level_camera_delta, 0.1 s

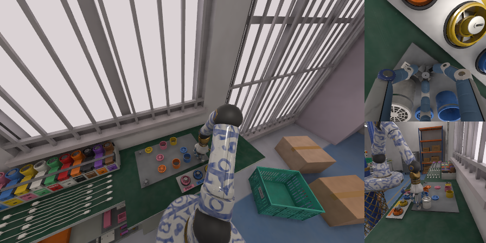R 138 774 529, 0 100 0, -84 0 -55, 35, tips 0 -25 146, 23 13 146, -22 13 147. Base. Camera 1548, 0 63 77, 100 0 0

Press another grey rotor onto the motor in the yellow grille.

R500496500500500500485t500512495i484492493m515490492 B500500500
